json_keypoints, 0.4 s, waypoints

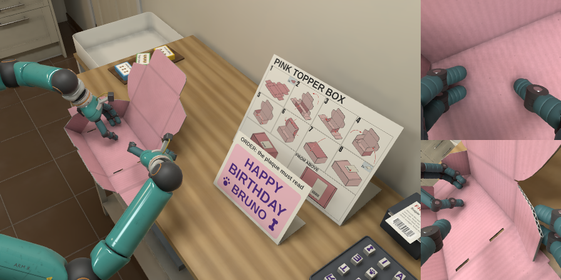R 603 -150 73, 20 86 -46, 76 -43 -48, 85, tips 0 -51 145, 12 51 146, -12 51 146. L 575 48 22, 43 -13 -89, -44 -90 -8, 49, tips 0 33 145, 12 -33 146, -12 -34 146. Base. Camera 282 -934 912, 41 60 -69, 83 -56 0
{"right": {"points": [578.2, -254.0, 128.4, 562.5, -127.4, 98.4, 642.9, -173.2, 47.9], "thumb": [0.0, -51.2, 145.2], "index": [11.5, 51.2, 146.5], "middle": [-11.5, 51.3, 146.5]}, "left": {"points": [523.9, 63.5, 129.4, 560.2, 16.7, 19.5, 590.3, 78.6, 24.7], "thumb": [0.0, 32.8, 144.9], "index": [11.5, -32.9, 146.4], "middle": [-11.5, -33.7, 146.3]}, "base": [0.0, 0.0, 0.000]}

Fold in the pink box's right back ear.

{"right": {"points": [547.3, -211.6, 145.5, 522.3, -90.2, 103.0, 613.2, -129.2, 67.8], "index": [11.5, 50.3, 146.5], "middle": [-11.5, 50.0, 146.6]}, "left": {"points": [525.7, 63.3, 117.2, 559.8, 15.9, 6.1, 591.7, 81.6, 12.0], "thumb": [0.0, 37.1, 146.1], "index": [11.5, -33.4, 146.4], "middle": [-11.5, -31.8, 147.3]}, "base": [0.0, 0.1, 0.000]}
